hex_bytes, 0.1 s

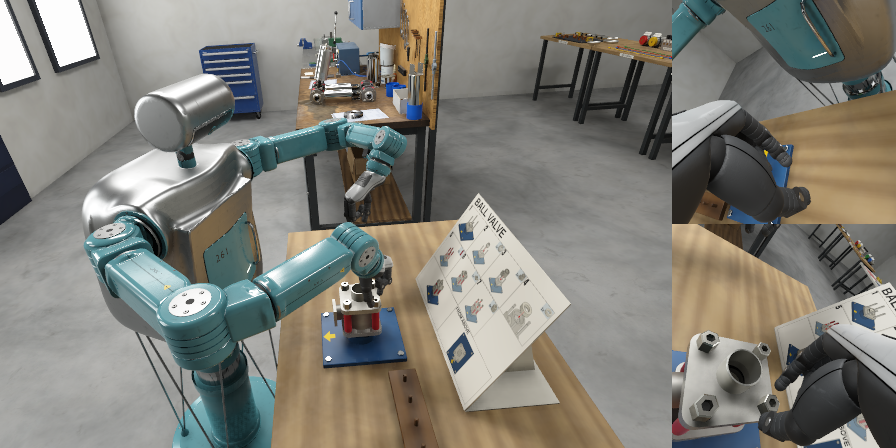R 55 587 685, 0 100 0, 56 0 83, 15, tips 14 25 125, 16 67 125, 7 44 70. L 32 552 954, 0 100 0, 74 0 67, 15, tips 15 -26 124, 15 -68 126, 6 -44 74. Base. Camera 740, -3 51 86, 100 5 0

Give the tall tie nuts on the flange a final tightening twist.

82C7E17C08008028E4D46800800800800800800800800800800800800800800800D77800800800800800800800800800800800800
